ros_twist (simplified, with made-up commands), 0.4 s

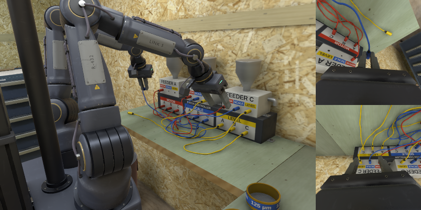R 487 -198 941, 57 -6 -82, -1 100 -7, 59. L 483 258 931, 34 25 -91, -61 79 -1, 12. Base. Camera -126 -678 1180, 56 77 -30, 80 -60 -5

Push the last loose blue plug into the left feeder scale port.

right_twist: {linear: {x: -0.061, y: 0.049, z: 0.014}, angular: {x: 0.10, y: -0.12, z: 0.02}}
right_gripper: {position: 0.059}
left_twist: {linear: {x: 0.044, y: -0.093, z: -0.013}, angular: {x: 0.00, y: 0.01, z: -0.76}}
left_gripper: {position: 0.000}
cmd_vel: {linear: {x: 0.000, y: 0.000}, angular: {z: 0.000}}
